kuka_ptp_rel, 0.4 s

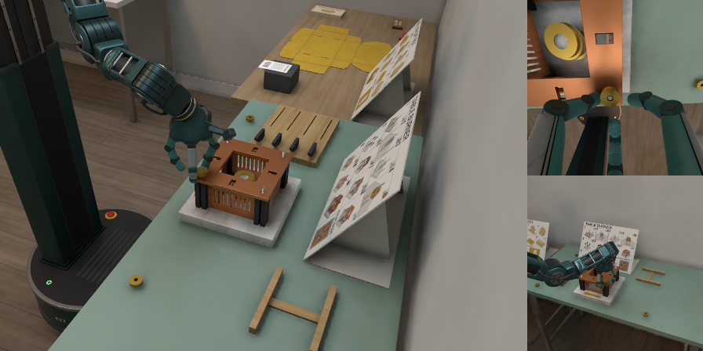R joints 33 40 59 40 -97 95, 547 -216 142, 0 0 -100, -54 -84 0, 44, tips 0 -31 153, 25 15 152, -26 15 153. Torso joints 811. Base. Camera 933 -936 768, -23 75 -62, 94 33 5

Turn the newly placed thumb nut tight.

PTP_REL {A1 -0.31, A2 1.33, A3 -2.41, A4 -0.14, A5 1.04, A6 -0.49}
GRIP(42.5)
SET_thumb({thumb_x 0.0, thumb_y 3.0, thumb_z -1.0})
SET_base({forward 0.1, left 0.0, turn_left 0.05})
